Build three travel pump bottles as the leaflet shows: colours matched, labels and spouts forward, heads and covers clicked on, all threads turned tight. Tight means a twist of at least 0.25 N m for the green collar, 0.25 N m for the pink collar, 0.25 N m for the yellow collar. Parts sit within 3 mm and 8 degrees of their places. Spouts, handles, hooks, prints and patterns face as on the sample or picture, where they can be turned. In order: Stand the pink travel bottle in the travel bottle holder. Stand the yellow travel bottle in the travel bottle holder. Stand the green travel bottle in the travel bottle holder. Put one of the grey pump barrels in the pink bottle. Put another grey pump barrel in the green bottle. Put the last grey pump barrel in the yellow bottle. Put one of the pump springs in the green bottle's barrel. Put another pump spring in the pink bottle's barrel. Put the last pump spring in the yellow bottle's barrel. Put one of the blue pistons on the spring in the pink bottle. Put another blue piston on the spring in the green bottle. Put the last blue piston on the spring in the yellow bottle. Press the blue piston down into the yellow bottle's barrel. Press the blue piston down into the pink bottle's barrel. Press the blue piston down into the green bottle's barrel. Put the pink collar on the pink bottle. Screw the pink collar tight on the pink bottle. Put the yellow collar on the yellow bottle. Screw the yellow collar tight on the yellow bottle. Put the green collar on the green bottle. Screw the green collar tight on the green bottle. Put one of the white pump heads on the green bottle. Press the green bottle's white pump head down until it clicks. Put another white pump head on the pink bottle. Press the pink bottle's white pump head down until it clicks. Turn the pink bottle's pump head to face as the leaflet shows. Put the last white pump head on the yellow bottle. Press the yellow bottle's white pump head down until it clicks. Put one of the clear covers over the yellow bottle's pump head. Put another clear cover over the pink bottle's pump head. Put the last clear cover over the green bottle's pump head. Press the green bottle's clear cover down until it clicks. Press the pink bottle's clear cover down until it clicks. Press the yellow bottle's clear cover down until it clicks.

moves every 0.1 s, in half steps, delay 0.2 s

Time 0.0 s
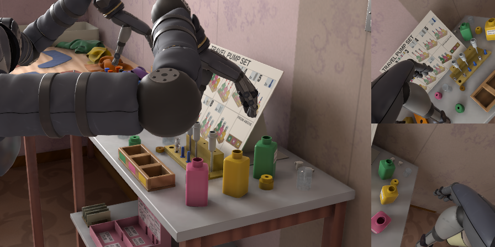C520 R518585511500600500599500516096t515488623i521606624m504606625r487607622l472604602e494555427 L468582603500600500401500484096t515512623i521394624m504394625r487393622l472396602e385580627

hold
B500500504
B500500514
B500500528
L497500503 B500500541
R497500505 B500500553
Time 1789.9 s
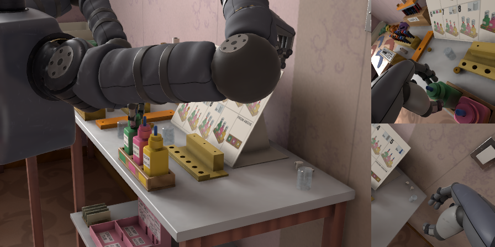C520 R540566523500600500578500562037t515521625i524573625m506573625r490540566l479539560e520543430 L467616584500600500489500401038t515480625i524427625m506427625r490460566l478461560e428537622

hold
hold
L500502498
hold
L500500498500502500500
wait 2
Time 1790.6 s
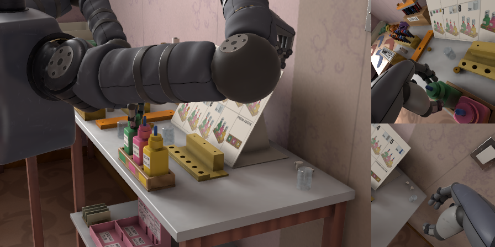C520 R540566523500600500578500562037t515521625i524573625m506573625r490540566l479539560e520543430 L467616584500600500489500401038t515480625i524427625m506427625r490460566l478461560e428538622

hold
hold
hold
L500500502498498500500
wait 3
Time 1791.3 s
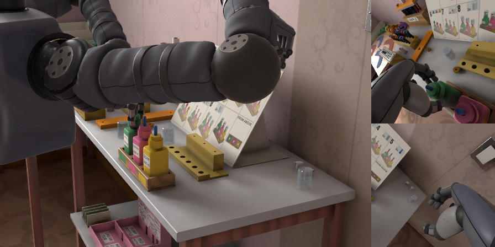C520 R540566523500600500578500562037t515521625i524573625m506573625r490540566l479539560e520543430 L467616584500600500489500401038t515480625i524427625m506427625r490460566l478461560e427538622

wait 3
L500498498502502500500
hold
L500500500
hold
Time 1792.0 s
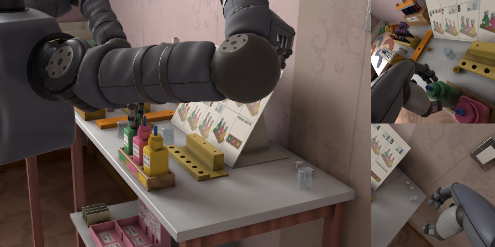C520 R540566523500600500578500562037t515521625i524573625m506573625r490540566l479539560e520543430 L467616584500600500488500401038t515480625i524427625m506427625r490460566l478461560e428538622

hold
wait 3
L500500500498500500500
hold
hold
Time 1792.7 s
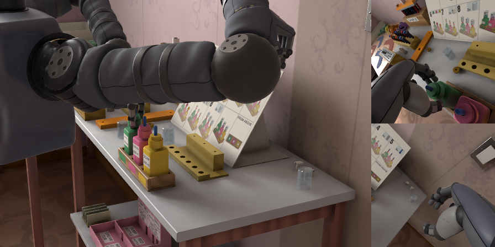C520 R540566523500600500578500562037t515521625i524573625m506573625r490540566l479539560e520543430 L467616584500600500488500401038t515480625i524427625m506427625r490460566l478461560e428538622

hold
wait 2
L498500500500498500500
hold
hold
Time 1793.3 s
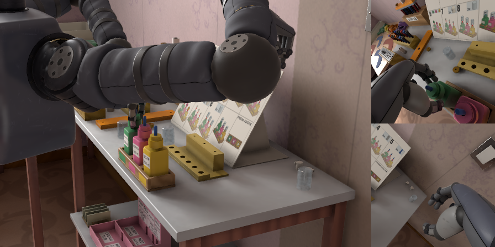C520 R540566523500600500578500562037t515521625i524573625m506573625r490540566l479539560e520543430 L467616584500600499488499401038t515480625i524427625m506427625r490460566l478461560e427538622

hold
hold
L500498500502500500500
hold
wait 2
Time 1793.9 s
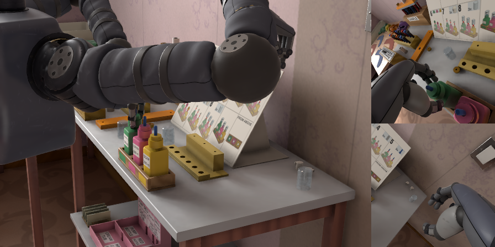C520 R540566523500600500578500562037t515521625i524573625m506573625r490540566l479539560e520543430 L467616584500600500489500401038t515480625i524427625m506427625r490460566l478461560e428538622

hold
L500500502500502500500
hold
L500500500
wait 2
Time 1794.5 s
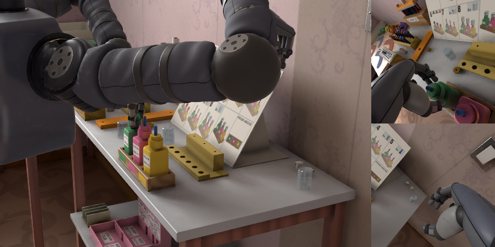C520 R540566523500600500578500562037t515521625i524573625m506573625r490540566l479539560e520543430 L467616584500600500488500401038t515480625i524427625m506427625r490460566l478461560e427537622

hold
hold
L500502498500500502500
hold
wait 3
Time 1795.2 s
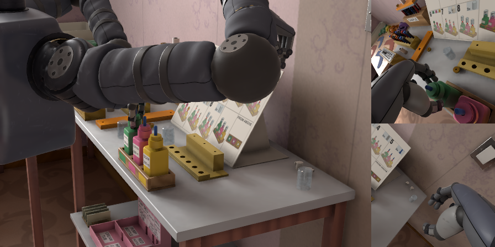C520 R541566523500600500578500562037t515521625i524573625m506573625r490540566l479539560e520543430 L467616584499600500488500401038t515480625i524427625m506427625r490460566l478461560e428538622

hold
L498498500498500499500
hold
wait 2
L500500500500498500500
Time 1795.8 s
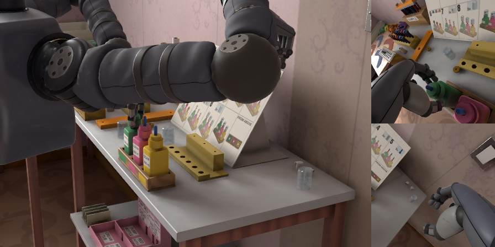C520 R540566523500600500578500562037t515521625i524573625m506573625r490540566l479539560e520543430 L467616584500600499488499401038t515480625i524427625m506427625r490460566l478461560e427538622

hold
L500500500500500500500
hold
hold
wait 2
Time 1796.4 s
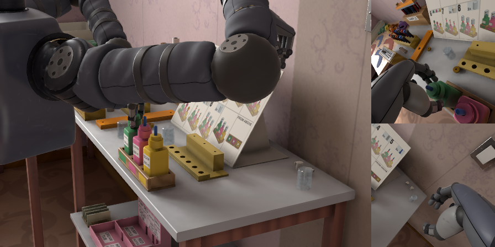C520 R540566523500600500578500562037t515521625i524573625m506573625r490540566l479539560e520543430 L467616584500600499489499401038t515480625i524427625m506427625r490460566l478461560e427538622

L500500502502500500500
hold
L500500500
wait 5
L500500498498502500500
hold
hold
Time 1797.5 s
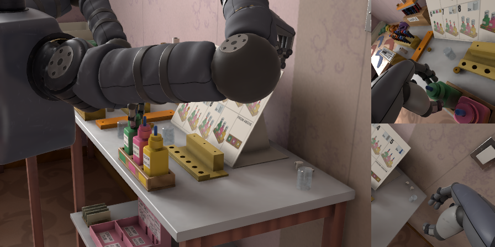C520 R540566523500600500578500562037t515521625i524573625m506573625r490540566l479539560e520543430 L467616584500600500489500401038t515480625i524427625m506427625r490460566l478461560e428538622

hold
hold
hold
L499500502502498500500
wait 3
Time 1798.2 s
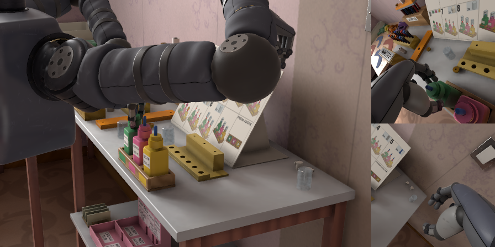C520 R540566523500600500578500562037t515521625i524573625m506573625r490540566l479539560e520543430 L467616584500600500488500401038t515480625i524427625m506427625r490460566l478461560e427538622

hold
hold
hold
L502498500
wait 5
L498502499
hold
hold
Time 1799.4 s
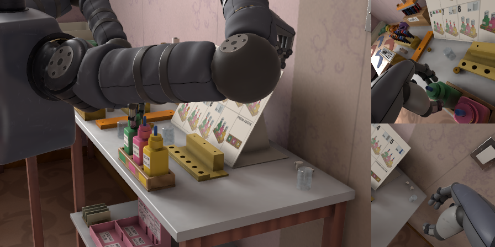C520 R540566523500600500578500562037t515521625i524573625m506573625r490540566l479539560e520543430 L467616584500600500489500401038t515480625i524427625m506427625r490460566l478461560e428538622

hold
hold
L500500500498500500500
hold
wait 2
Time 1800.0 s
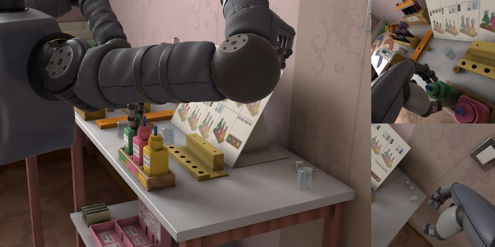C520 R540566523500600500578500562037t515521625i524573625m506573625r490540566l479539560e520543430 L467616584500600500489500401038t515480625i524427625m506427625r490460566l478461560e428538622

hold
L500498502
hold
L499498502502502500500
hold
L500500500
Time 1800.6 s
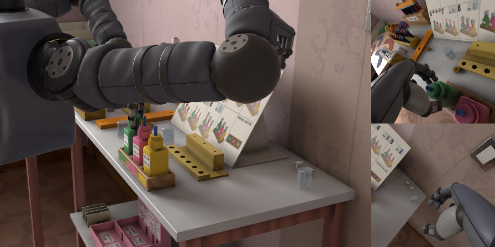C520 R540566523500600500578500562037t515521625i524573625m506573625r490540566l479539560e520543430 L467616584500600500489500401038t515480625i524427625m506427625r490460566l478461560e427538622

hold
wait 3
L500500498498498500500
hold
hold
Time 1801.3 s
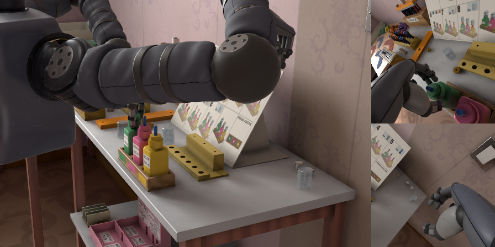C520 R540566523500600500578500562037t515521625i524573625m506573625r490540566l479539560e520543430 L467616584500600500488500401038t515480625i524427625m506427625r490460566l478461560e427538622

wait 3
L500502500
L500502500501500498500
hold
hold
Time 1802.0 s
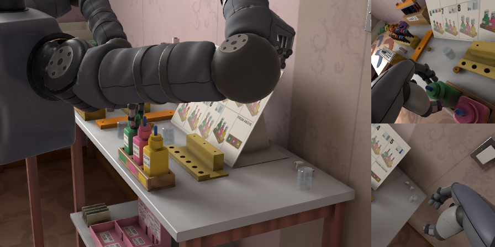C520 R540566523500600500578500562037t515521625i524573625m506573625r490540566l479539560e520543430 L467616584500600500489500401038t515480625i524427625m506427625r490460566l478461560e427538622

hold
hold
L498498500500500502500
hold
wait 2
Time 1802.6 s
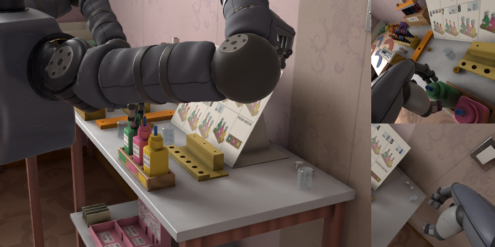C520 R540566523500600500578500562037t515521625i524573625m506573625r490540566l479539560e520543430 L467616584500600500489500401038t515480625i524427625m506427625r490460566l478461560e428538622

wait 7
L502500500498502500500
hold
hold
hold
hold
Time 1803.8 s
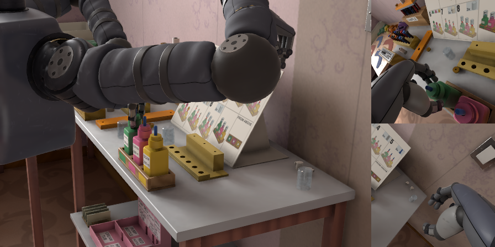C520 R540566523500600500578500562037t515521625i524573625m506573625r490540566l479539560e520543430 L467616584500600499488499401038t515480625i524427625m506427625r490460566l478461560e427538622

hold
L498500499
L498500499501498498500
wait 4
L500500502500500502500
hold
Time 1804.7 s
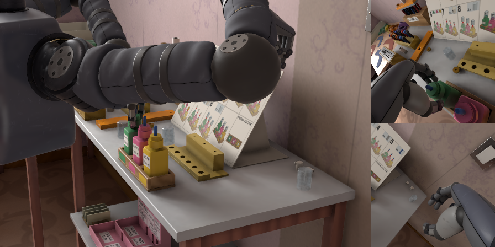C520 R540566523500600500578500562037t515521625i524573625m506573625r490540566l479539560e520543430 L467616584501600500489500401038t515480625i524427625m506427625r490460566l478461560e428538622

hold
hold
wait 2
L498500500498500500500
hold
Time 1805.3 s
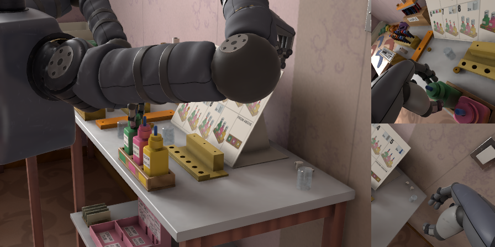C520 R540566523500600500578500562037t515521625i524573625m506573625r490540566l479539560e520543430 L467616584500600500489500401038t515480625i524427625m506427625r490460566l478461560e428538622

hold
hold
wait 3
L500498500502500500500
hold
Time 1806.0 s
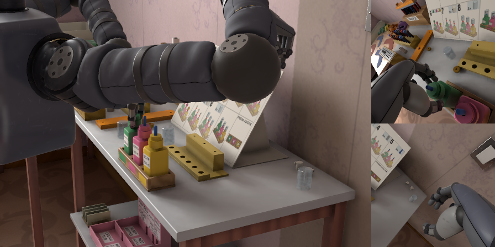C520 R540566523500600500578500562037t515521625i524573625m506573625r490540566l479539560e520543430 L467616584500600499489499401038t515480625i524427625m506427625r490460566l478461560e427538622

hold
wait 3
L502500500
L502502500
hold
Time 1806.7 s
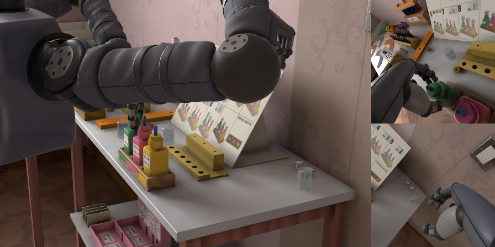C520 R540566523500600500578500562037t515521625i524573625m506573625r490540566l479539560e520543430 L467616584500600500489500401038t515480625i524427625m506427625r490460566l478461560e428538622

hold
L498500500500502498500
hold
L500498500500500500500
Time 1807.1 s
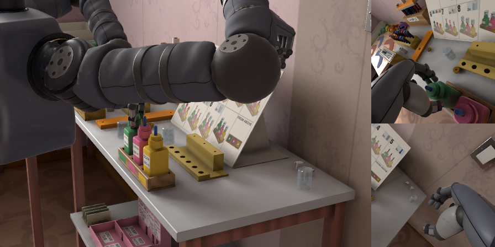C520 R540566523500600500578500562037t515521625i524573625m506573625r490540566l479539560e520543430 L467616584500600500489500401038t515480625i524427625m506427625r490460566l478461560e428538622

hold
L500500500
hold
hold
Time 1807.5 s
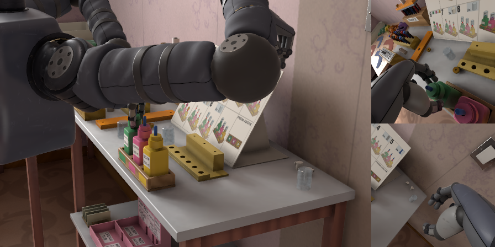C520 R540566523500600500578500562037t515521625i524573625m506573625r490540566l479539560e520543430 L467616584500600500488500401038t515480625i524427625m506427625r490460566l478461560e428538622

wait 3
L500500500498498500500
hold
L499500502500500500500
hold
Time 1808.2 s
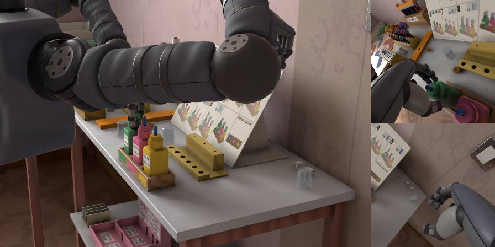C520 R540566523500600500578500562037t515521625i524573625m506573625r490540566l479539560e520543430 L467616584500600500489500401038t515480625i524427625m506427625r490460566l478461560e427538622

L500500500
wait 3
L498498500
L498498500502500501500
hold
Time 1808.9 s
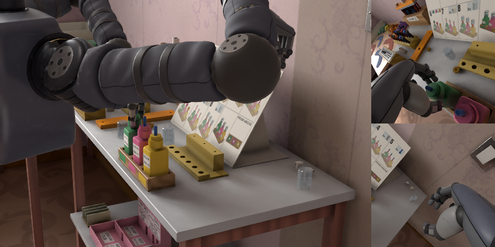C520 R540566523500600500578500562037t515521625i524573625m506573625r490540566l479539560e520543430 L467616584500600500489500401038t515480625i524427625m506427625r490460566l478461560e427538622

hold
hold
hold
L500500498498500499500
hold
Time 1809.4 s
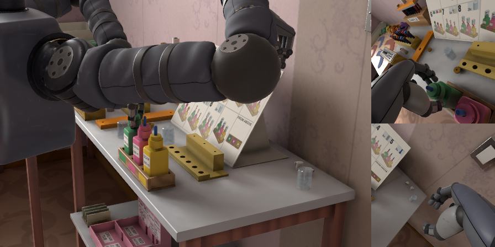C520 R540566523500600500578500562037t515521625i524573625m506573625r490540566l479539560e520543430 L467616584499600501489501401038t515480625i524427625m506427625r490460566l478461560e428538622

hold
hold
hold
L500500500
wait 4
L500500500
L500500502502502500500
hold
L500500500
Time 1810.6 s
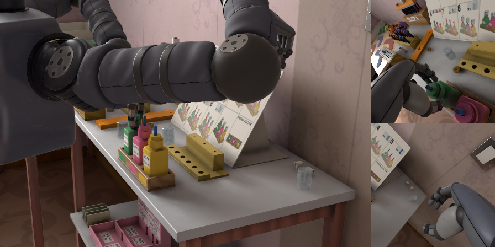C520 R540566523500600500578500562037t515521625i524573625m506573625r490540566l479539560e520543430 L467616584500600500488500401038t515480625i524427625m506427625r490460566l478461560e428538622

hold
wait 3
L500500500498498500500
L498500500e500494498
hold
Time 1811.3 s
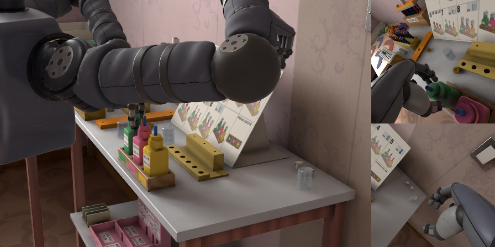C520 R540566523500600500578500562037t515521625i524573625m506573625r490540566l479539560e520543430 L467616584500600500488500401038t515480625i524427625m506427625r490460566l478461560e428538622

hold
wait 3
L500498498
hold
hold
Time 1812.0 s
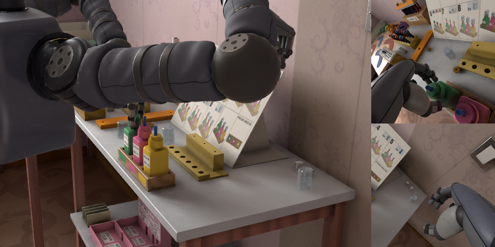C520 R540566523500600500578500562037t515521625i524573625m506573625r490540566l479539560e520543430 L467616584500600500489500401038t515480625i524427625m506427625r490460566l478461560e428537622

hold
L500500500
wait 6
L500500502
hold
L500502502502500500500
hold
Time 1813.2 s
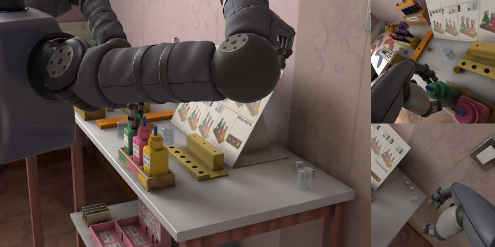C520 R540566523500600500578500562037t515521625i524573625m506573625r490540566l479539560e520543430 L467616584500600500489500401038t515480625i524427625m506427625r490460566l478461560e428537622

hold
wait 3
L498498499
L498498499498500500500
hold
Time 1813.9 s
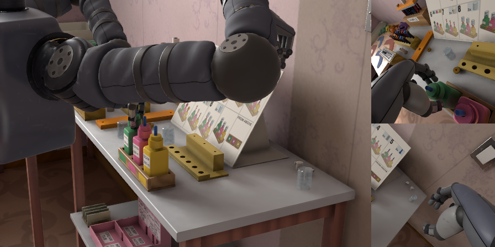C520 R540566523500600500578500562037t515521625i524573625m506573625r490540566l479539560e520543430 L467616584500600501489501401038t515480625i524427625m506427625r490460566l478461560e428537622

hold
hold
hold
hold
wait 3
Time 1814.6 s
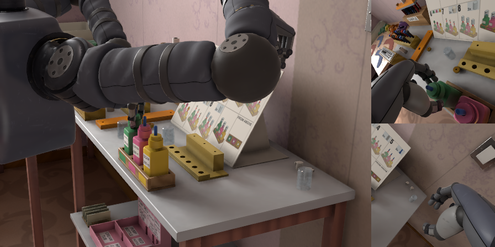C520 R540566523500600500578500562037t515521625i524573625m506573625r490540566l479539560e520543430 L467616584500600500489500401038t515480625i524427625m506427625r490460566l478461560e428537622

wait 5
L502500500
L502500500500502500500
hold
hold
hold
hold
L499500502
L499500502502498500500
hold
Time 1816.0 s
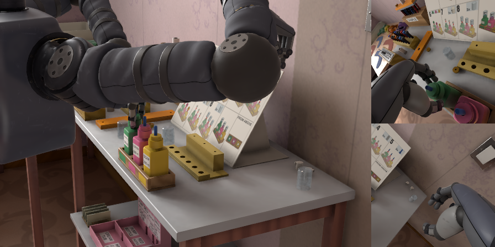C520 R540566523500600500578500562037t515521625i524573625m506573625r490540566l479539560e520543430 L467616584500600500488500401038t515480625i524427625m506427625r490460566l478461560e428537622

hold
hold
hold
L500498498
L500498498498500500500
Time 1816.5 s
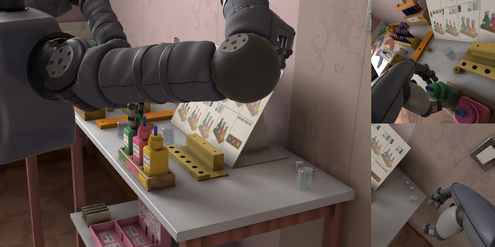C520 R540566523500600500578500562037t515521625i524573625m506573625r490540566l479539560e520543430 L467616584500600501489501401038t515480625i524427625m506427625r490460566l478461560e428537622

hold
hold
hold
hold
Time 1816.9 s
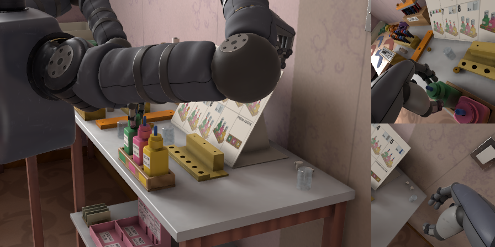C520 R540566523500600500578500562037t515521625i524573625m506573625r490540566l479539560e520543430 L467616584500600500489500401038t515480625i524427625m506427625r490460566l478461560e428537622

L498502500
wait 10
L502500500
hold
hold
hold
